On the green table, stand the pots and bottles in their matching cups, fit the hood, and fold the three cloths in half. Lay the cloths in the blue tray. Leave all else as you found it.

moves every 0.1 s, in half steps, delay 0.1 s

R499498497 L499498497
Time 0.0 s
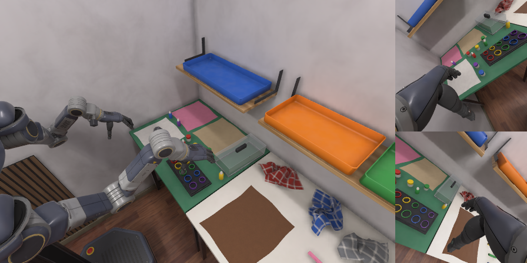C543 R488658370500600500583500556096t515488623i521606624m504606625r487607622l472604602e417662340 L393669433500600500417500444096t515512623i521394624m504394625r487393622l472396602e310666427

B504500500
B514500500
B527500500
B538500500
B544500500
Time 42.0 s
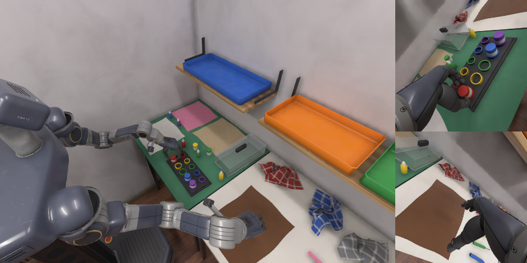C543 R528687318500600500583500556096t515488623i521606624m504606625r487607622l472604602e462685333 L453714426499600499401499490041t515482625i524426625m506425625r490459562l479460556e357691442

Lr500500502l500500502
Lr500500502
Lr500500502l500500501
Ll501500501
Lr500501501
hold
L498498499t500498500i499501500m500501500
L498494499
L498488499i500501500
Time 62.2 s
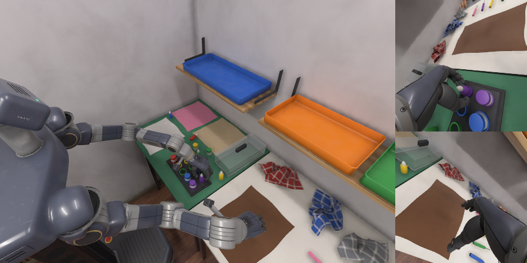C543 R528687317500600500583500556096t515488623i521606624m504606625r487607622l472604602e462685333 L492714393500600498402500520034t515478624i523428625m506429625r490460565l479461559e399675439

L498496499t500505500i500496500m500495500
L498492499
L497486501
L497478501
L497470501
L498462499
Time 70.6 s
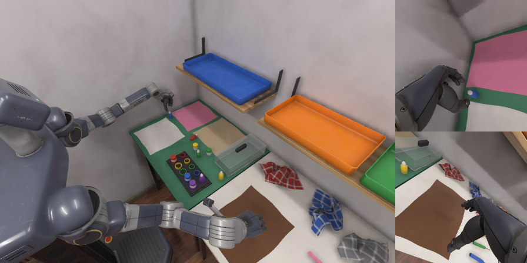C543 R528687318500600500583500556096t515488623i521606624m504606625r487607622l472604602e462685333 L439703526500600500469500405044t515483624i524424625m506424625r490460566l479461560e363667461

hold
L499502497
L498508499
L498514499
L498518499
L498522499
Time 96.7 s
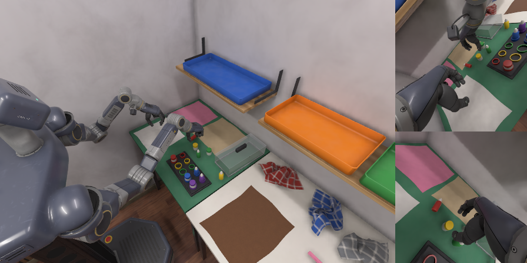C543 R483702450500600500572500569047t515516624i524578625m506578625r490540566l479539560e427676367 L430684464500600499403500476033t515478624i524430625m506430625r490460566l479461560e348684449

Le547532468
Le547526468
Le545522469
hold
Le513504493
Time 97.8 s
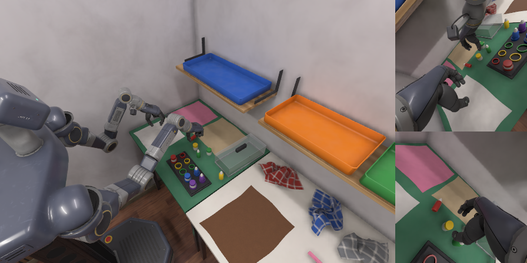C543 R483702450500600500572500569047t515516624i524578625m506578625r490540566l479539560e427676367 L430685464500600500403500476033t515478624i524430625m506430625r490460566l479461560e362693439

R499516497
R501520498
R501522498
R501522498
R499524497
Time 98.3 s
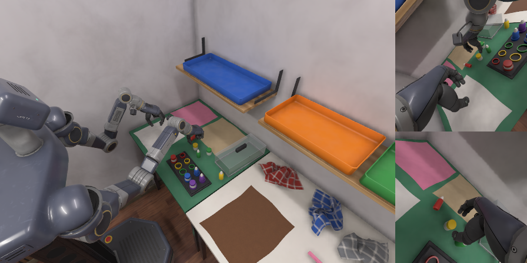C543 R483707450500600500572500569047t515516624i524578625m506578625r490540566l479539560e427678366 L430684464500600500403500476033t515478624i524430625m506430625r490460566l479461560e362693439

R499524497
R499524497
R501520498
R501518498
R499516497
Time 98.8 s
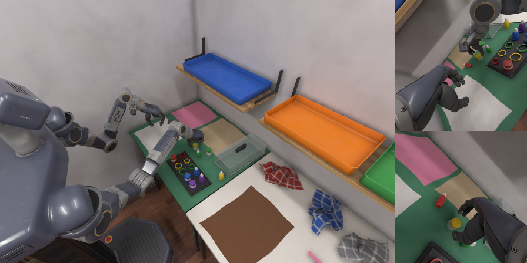C543 R484714450500600500572500569047t515516624i524578625m506578625r490540566l479539560e427680365 L430684464500600500403500476033t515478624i524430625m506430625r490460566l479461560e362693439

R499514497
R499510497
R499506497
hold
hold
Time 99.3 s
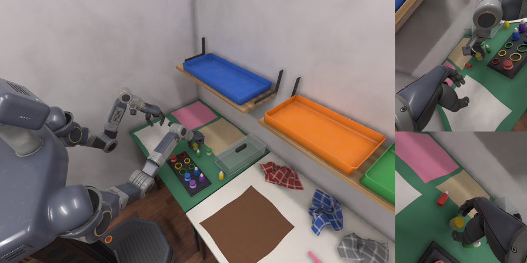C543 R484718450500600500572500569047t515516624i524578625m506578625r490540566l479539560e427681364 L430684464500600500403500476033t515478624i524430625m506430625r490460566l479461560e362693439

hold
Rt500505500i500495500m500495500
hold
Rt500505500i500495500m500495500
Rt500504500i500495500m500495500
Rt500504500i500495500m500495500
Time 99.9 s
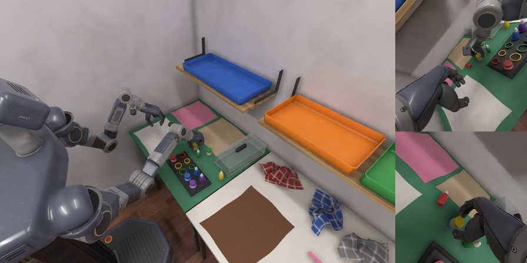C543 R484718450500600500572500569037t515521624i524572625m506573625r490540566l479539560e427681364 L430684464500600500403500476033t515478624i524430625m506430625r490460566l479461560e362693439

Rt500504500i500495500m500495500
Rt500504500i500495500m500495500
Rt500504500i500495500m500495500
Rt500501500i500495500m500495500
Rt500499500i500500499m500495500
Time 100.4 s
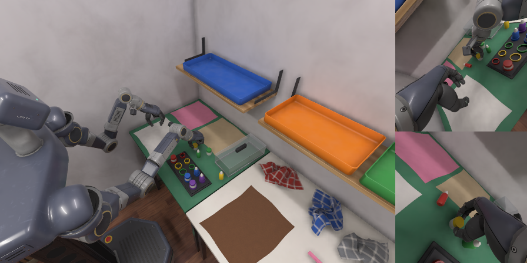C543 R484718450500600500572500569025t515525625i524565626m506565626r490540566l479539560e427681364 L430684464500600500403500476033t515478624i524430625m506430625r490460566l479461560e362693439

Rt500504499i499498499m500499499l500500499
Rt501511498i499496499m500499499r500500498l500500498
Rr500500497l501500497
Rm500497499r500500497
Ri499494498m500496498r500500497l501501497
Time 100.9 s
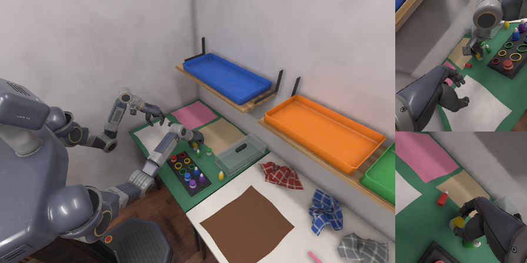C543 R484718450500600500572500569024t515526624i524565626m506565626r490540564l479539558e427681364 L430684464500600500403500476033t515478624i524430625m506430625r490460566l479461560e362693439

Rr500500497
Rr500500497l500500498
Rr500500497l500500498
Rl500500498
R499496497t500510498r500501497l500501498
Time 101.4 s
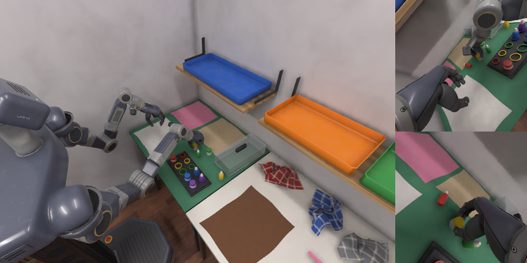C543 R484718450500600500572500569023t515526624i524565625m507564625r490540559l479540554e427681364 L430684464500600500403500476033t515478624i524430625m506430625r490460566l479461560e362693439

R499492497l500501498
R499484497e496492509
R499476497t501510498r499501499l500501499
R499470497l500501499
R499462497t502511498i499494499m499496499r499501499
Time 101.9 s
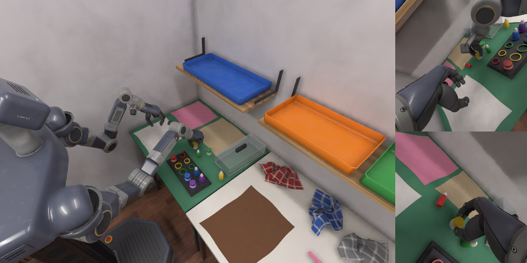C543 R483714450500600500572500569023t515526624i524565625m507564625r490541557l478541551e426680365 L430684464500600500403500476033t515478624i524430625m506430625r490460566l479461560e362693439

R499454497r500502499
R501446498t501511497
R496446491i499493498m500495498
R487450478t501511497
R475464465499498502500
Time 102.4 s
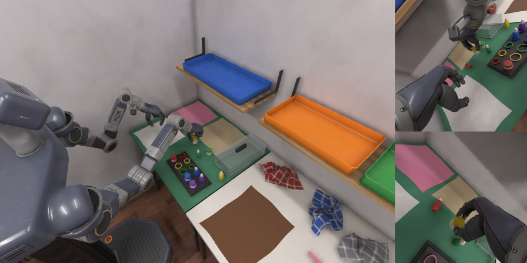C543 R483701449500600500572500569023t515526624i524565626m506564625r490543556l478542551e427677367 L430685464500600500403500476033t515478624i524430625m506430625r490460566l479461560e362693439

R470484453
R468496448
R466500447
R464500446499498502500
R464500446
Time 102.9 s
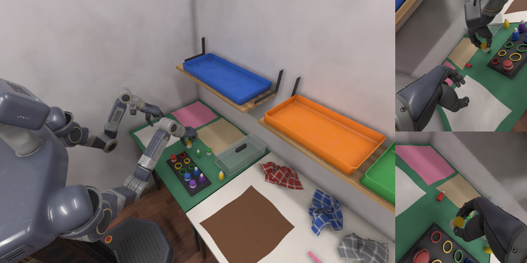C543 R474698437499600500571500570023t515526624i524565625m506564625r490543556l478542551e421685361 L430684464500600500403500476033t515478624i524430625m506430625r490460566l479461560e362693439

R468498448499498502500
R469498451
R470498453
R472498457499498502500e482518478
R475500461
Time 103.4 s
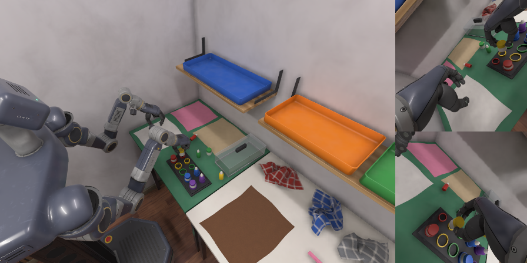C543 R465698423499600500570501571023t515526624i524565625m506564625r490543556l478542551e416693352 L430684464500600500403500476033t515478624i524430625m506430625r490460566l479461560e362693439

R476504463
R481512470
R486522479
R493526487
R496526494
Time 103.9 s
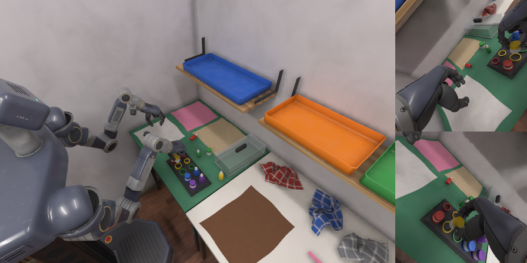C543 R460702416498600500570502572023t515526624i524565625m506564625r490543556l478542551e413698345 L430684464500600500403500476033t515478624i524430625m506430625r490460566l479461560e362693439

R499524497
R499522497
R499518497
R499514497
R501510498
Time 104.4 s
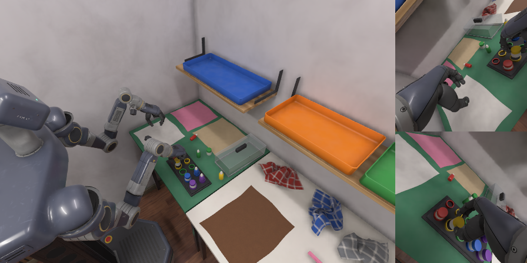C543 R460708416498600500570502572023t515526624i524565625m506564625r490543556l478542551e412700341 L430684464500600500403500476033t515478624i524430625m506430625r490460566l479461560e362693439

R501508498
hold
hold
hold
R498500499
R497502501
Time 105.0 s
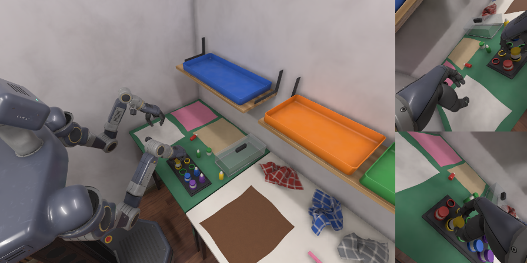C543 R460710416498600500570502572023t515526624i524565625m506564625r490543556l478542551e412700340 L430684464500600500403500476033t515478624i524430625m506430625r490460566l479461560e362693439

R496506498
R499508497t500511498i499492498m500496499
R499508497
R499508497
R499510497
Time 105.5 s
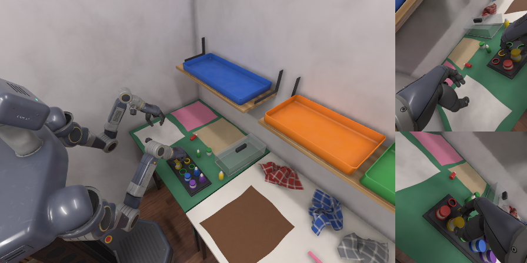C543 R460712416498600500570502572023t514526625i524564625m506564625r490543556l478542551e412701339 L430684464500600500403500476033t515478624i524430625m506430625r490460566l479461560e362693439

R499508497
R499506497
R501506498
hold
R499500497
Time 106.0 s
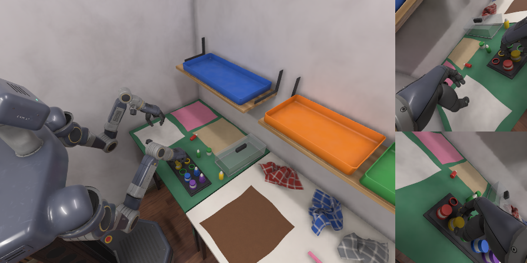C543 R460714416498600500570502572023t514526625i524564625m506564625r490543556l478542551e412701337 L430684464500600500403500476033t515478624i524430625m506430625r490460566l479461560e362693439

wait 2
Rt501509498i499495498m500497499
Rt500503500i500498500m500499500
Rt500499500i500501500m500501500
Rt500498500i500502500m500502500
Rt500497500i500503500m500504500
Rt500496500i500504500m500504500
Rt501494500i500509500m500509500r500498504l500498504
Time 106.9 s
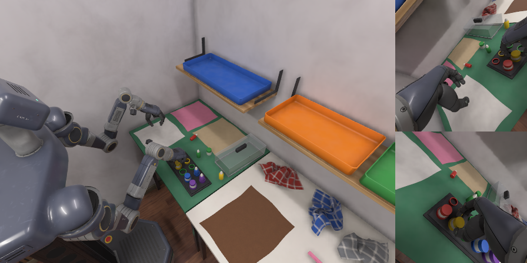C543 R460714416498600500570502572028t514523625i524566626m506566626r490543556l478542551e412702337 L430685464500600500403500476033t515478624i524430625m506430625r490460566l479461560e362693439

Rr500499503l500499503
Rt501498500r500498506l501498505
Ri500501500r500499504l500500503
Rr500500504l500500503
Rr500500502l500500502
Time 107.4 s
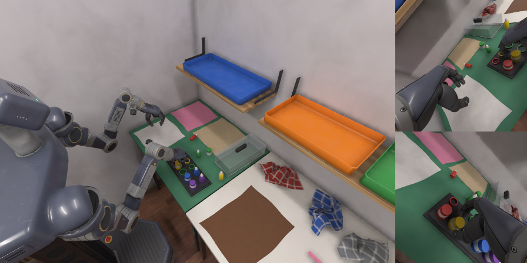C543 R460714416498600500570502572042t515518625i524575626m506575626r490541562l478540556e412702337 L430684464500600500403500476033t515478624i524430625m506430625r490460566l479461560e362693439

Rr500500502
Rr500500502l501500501
Rr500500502l501500501
Rr500499501
Rl500499501
hold
R501494498
R499488497
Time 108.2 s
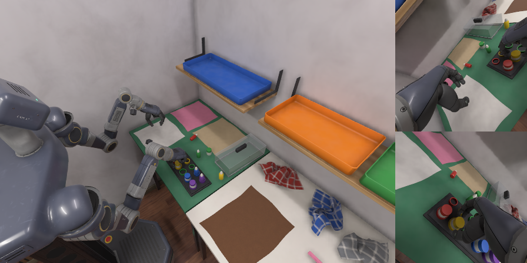C543 R460714416498600500570502572042t515518625i524575626m506575626r490540566l479539559e412702337 L430684464500600500403500476033t515478624i524430625m506430625r490460566l479461560e362693439

R499482497
R499476497
R499468497
R501460498
R504454500500498500500
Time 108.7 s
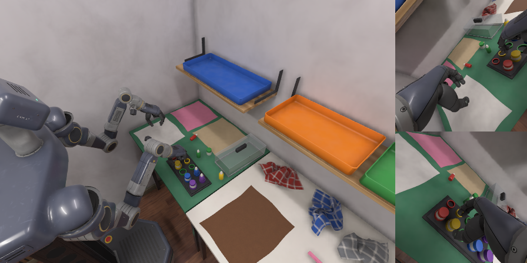C543 R460707416498600500570502571042t515518625i524575626m506575626r490540566l478539559e412700340 L430684464500600500403500476033t515478624i524430625m506430625r490460566l479461560e362693439

R507454504
R521468511500496500500
R537486516500492500500
R544496520500490500500e515482528
R543498522503490499500
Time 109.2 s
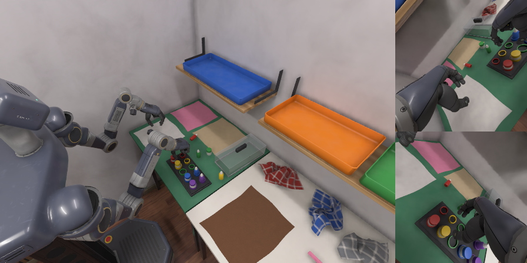C543 R466699419498600499566502575042t515518625i524575626m506575626r490540566l478539559e415696348 L430684464500600500403500476033t515478624i524430625m506430625r490460566l479461560e362693439

R543498522503492499500
R543498522501492498500
R543498522501490498500
R541498521501490498500
R542500519501492498500
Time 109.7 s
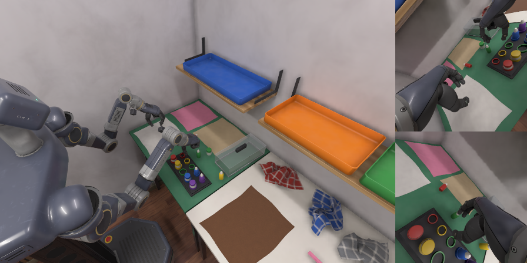C543 R478699426499600500559501581042t515518625i524575626m506575626r490540566l478539559e421690355 L430684464500600500403500476033t515478624i524430625m506430625r490460566l479461560e362693439

R543500522501492498500
R543498522501492498500
R541498521502490501500
R541498521502490501500
R542498519501492498500
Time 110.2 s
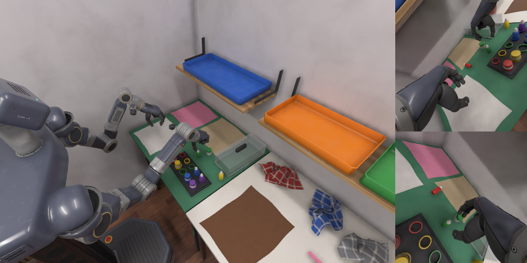C543 R490700433499600500552501585042t515518625i524575626m506575626r490540566l478539559e430684360 L430684464500600500403500476033t515478624i524430625m506430625r490460566l479461560e362693439

R537498516501494498500
R532498516501494498500
R529500514501494498500
R526502511503494499500
R521506508
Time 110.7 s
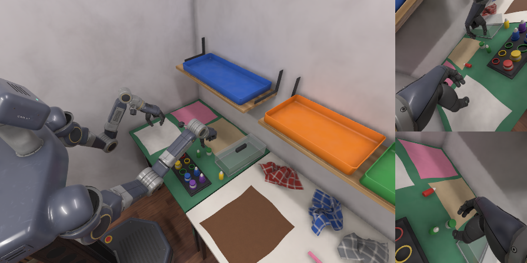C543 R500700438500600500546501589042t515518625i524575626m506575626r490540566l478539559e438677364 L430684464500600500403500476033t515478624i524430625m506430625r490460566l479461560e362693439

R517510506500496500500
R509510504
R504512500
R501510498
R499506497
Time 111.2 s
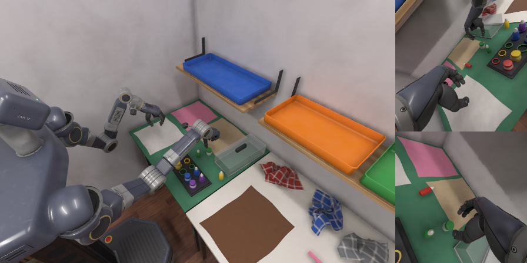C543 R503703440499600500544501590042t515518625i524575626m506575626r490540566l478539559e441674364 L430684464500600500403500476033t515478624i524430625m506430625r490460566l479461560e362693439

hold
R499500497
hold
hold
R499502497
R499506497
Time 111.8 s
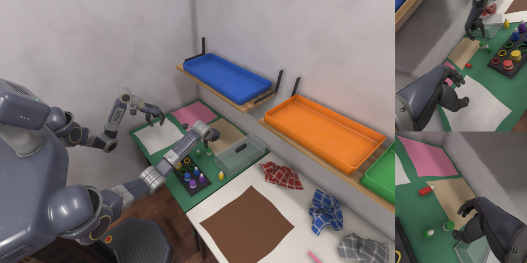C543 R503704440500600500544500590042t515518625i524575626m506575626r490540566l478539559e441675364 L430684464500600500403500476033t515478624i524430625m506430625r490460566l479461560e362693439

R499514497
R499518497
R499522497
R499524497
R499524497
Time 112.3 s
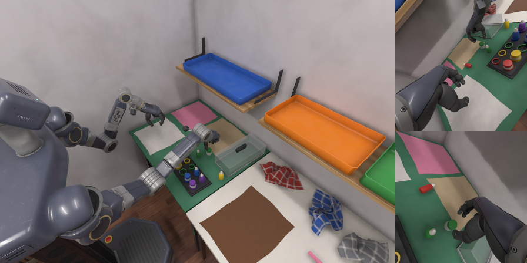C543 R503709440499600500544501590042t515518625i524575626m506575626r490540566l478539559e441676363 L430684464500600500403500476033t515478624i524430625m506430625r490460566l479461560e362693439

R499524497
R499524497
R501522498
R499518497
R499514497
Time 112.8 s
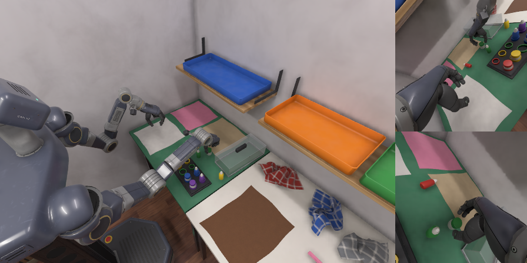C543 R503716440500600500544500590042t515518625i524575626m506575626r490540566l478539559e440678362 L430684464500600500403500476033t515478624i524430625m506430625r490460566l479461560e362693439

R499510497e496500503
R499506497e496498504
hold
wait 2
Rt500507500i500495500m500495500
hold
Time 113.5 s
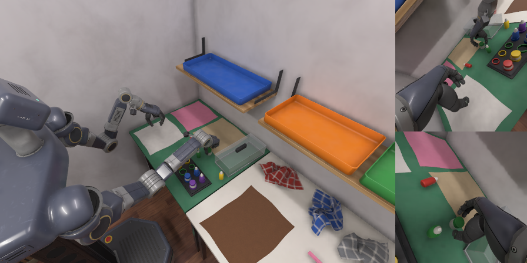C543 R503718440500600500544500590042t515518625i524575626m506575626r490540566l478539559e440678362 L430684464500600500403500476033t515478624i524430625m506430625r490460566l479461560e362693439

Rt500506500i500494500m500494500
Rt500506500i500494500m500494500
Rt500505500i500494500m500494500
Rt500506500i500494500m500494500
Rt500503499i500498499m500499499
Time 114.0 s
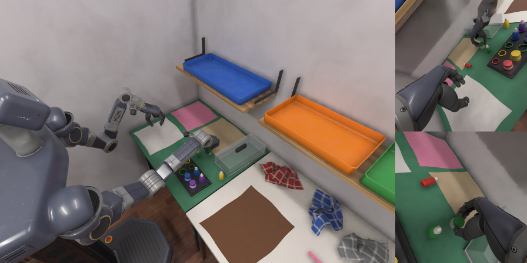C543 R503718440500600500544500590025t515527625i524567626m506567626r490540566l478539559e440678362 L430684464500600500403500476033t515478624i524430625m506430625r490460566l479461560e362693439

Rt501508498i499497499m500498499r500500499l500500499
Rt501512496i499495498m500496498r500500497l501500497
Rt501513496i499493498m500494498
Rr500500497l501501497
Rr500500497
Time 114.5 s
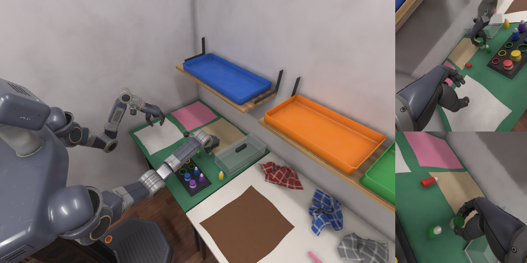C543 R503718440500600500544500590023t515528624i524566626m506566626r490540563l479539557e440678362 L430684464500600500403500476033t515478624i524430625m506430625r490460566l479461560e362693439

Rr500500497l501501498
Rr500500497l500500498
hold
R499496497r500501497l500500498
R499492497
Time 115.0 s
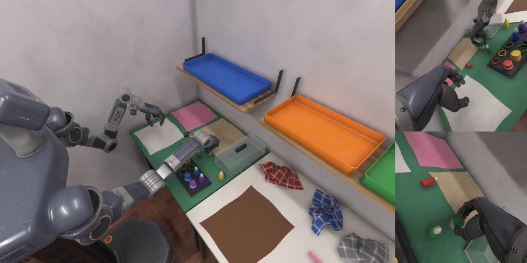C543 R503718440500600500544500590022t515528624i524566625m506566625r490540559l479540553e440678362 L430684464500600500403500476033t515478624i524430625m506430625r490460566l479461560e362693439

R499484497
R499476497r499501499l500501499
R499468497
R499462497
R499454497r500501499l500501499
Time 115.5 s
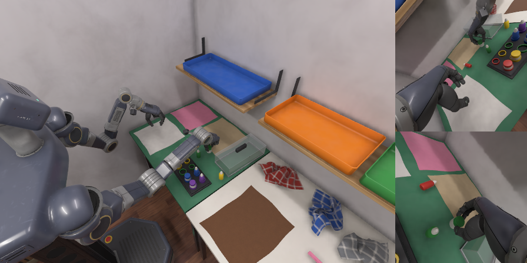C543 R503712440500600500544500590022t515528624i524566625m506566625r490541557l478541552e440677363 L430684464500600500403500476033t515478624i524430625m506430625r490460566l479461560e362693439

R501446498
R496442494
R488446485500504500500
R477460475500506500500
R466480465500508500500
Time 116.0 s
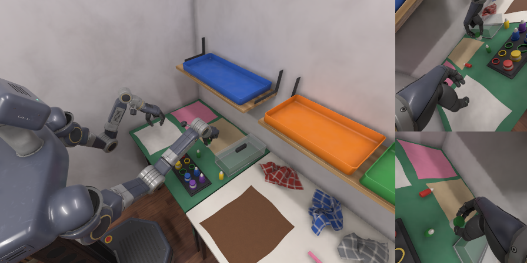C543 R502698438500600500546500589022t515528624i524566625m506566625r490542556l478542551e440675365 L430685464500600500403500476033t515478624i524430625m506430625r490460566l479461560e362693439

R458492459500510500500
R456498458500512500500
R457500456500512500500
R457500456500512500500
R456500458499512502500e463528479
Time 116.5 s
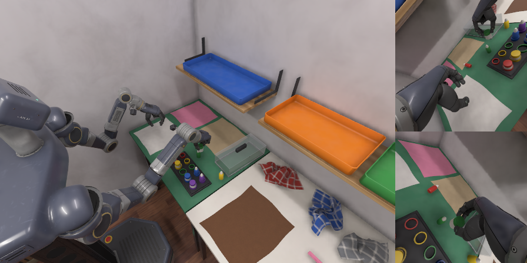C543 R490697427501600501555499584022t515528624i524566625m506566625r490542556l478542551e430685360 L430684464500600500403500476033t515478624i524430625m506430625r490460566l479461560e362693439

R456500458499512502500
R458498459500512500500
R459498457500510500500
R458498459500510500500
R462500461499510502500
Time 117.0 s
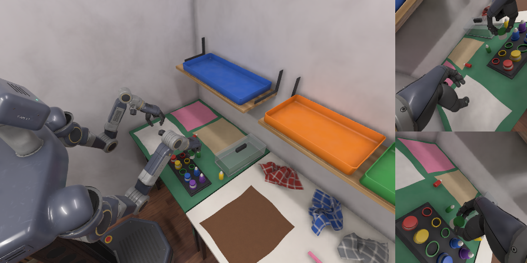C543 R478697416500600501564499577022t515528624i524566625m506566625r490542556l478542551e421693352 L430684464500600500403500476033t515478624i524430625m506430625r490460566l479461560e362693439

R463500463499510502500
R465498467500510500500
R469502469500508500500
R472510470500506500500
R478518478499506502500t502511497m500494497r500501500
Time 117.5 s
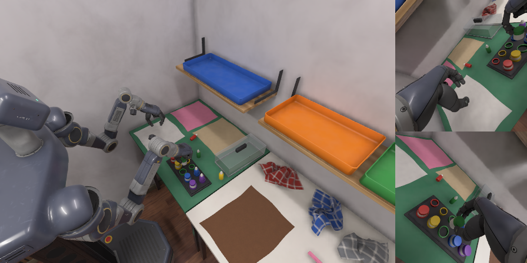C543 R469697407500600501570499571022t515528624i524566625m506566625r490542556l478542551e416698344 L430684464500600500403500476033t515478624i524430625m506430625r490460566l479461560e362693439

R487526487
R495528493
R499528497
R499526497
R499522497
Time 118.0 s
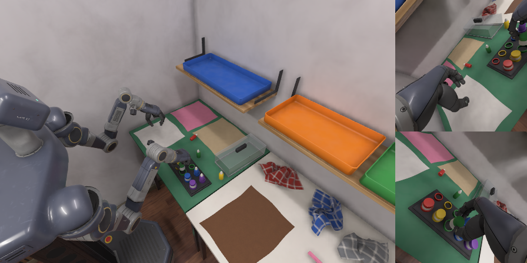C543 R466705405500600501572500570022t516528624i524566625m506565625r490543556l478542551e414702337 L430684464500600500403500476033t515478624i524430625m506430625r490460566l479461560e362693439

R499516497
R501512498
R501510498
R499508497
R499504497
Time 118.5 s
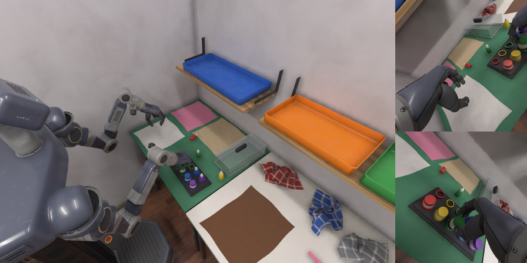C543 R466709405500600501572500570022t516528624i524566625m506565625r490543556l478542551e414703334 L430684464500600500403500476033t515478624i524430625m506430625r490460566l479461560e362693439

R499502497501500498500
hold
hold
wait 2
R498500499
R498506499
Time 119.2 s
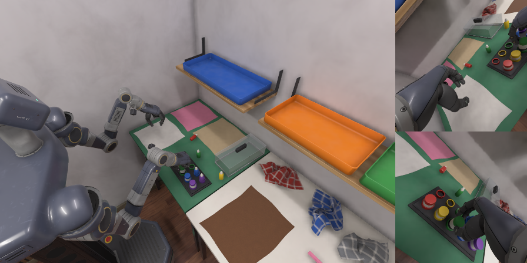C543 R466710405500600501572499570022t516528624i524566625m506565625r490543556l478542551e413703332 L430684464500600500403500476033t515478624i524430625m506430625r490460566l479461560e362693439

R498510499
R499510497t500512497m500496499
R499508497
R499508497
R499508497
